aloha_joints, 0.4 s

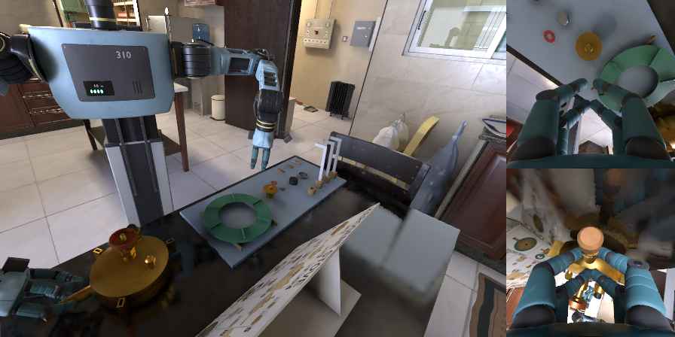R joints 45 42 -66 69 -63 62 -28, 494 -131 818, -5 78 -63, -88 -33 -34, 14, tips 18 -16 130, 19 14 130, -19 5 131, -19 -5 131. L joints 94 111 -111 133 -98 79 -4, 273 389 910, -5 -8 -100, 90 -45 0, 6, tips 18 11 131, 19 -12 131, -19 -7 132, -19 7 132. Torso joints 726. Base. Camera 892 77 1302, -78 37 -51, 40 92 5
[1.636, 1.933, -1.940, 2.321, -1.707, 1.371, -0.065, 0.05, 0.018, 0.011, 0.131, 0.019, -0.012, 0.131, -0.019, -0.007, 0.132, -0.019, 0.007, 0.132, 0.789, 0.729, -1.149, 1.208, -1.095, 1.088, -0.488, 0.13, 0.018, -0.016, 0.130, 0.019, 0.014, 0.130, -0.019, 0.005, 0.131, -0.019, -0.005, 0.131, 0.726, 0.000, 0.000, 0.000]

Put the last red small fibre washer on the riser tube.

[1.638, 1.934, -1.939, 2.322, -1.705, 1.372, -0.064, 0.05, 0.018, 0.015, 0.134, 0.019, -0.017, 0.134, -0.019, -0.016, 0.134, -0.019, 0.016, 0.134, 0.789, 0.729, -1.149, 1.208, -1.095, 1.089, -0.487, 0.00, 0.018, -0.003, 0.125, 0.021, -0.007, 0.120, -0.019, -0.016, 0.119, -0.019, 0.017, 0.119, 0.726, 0.000, 0.000, 0.000]
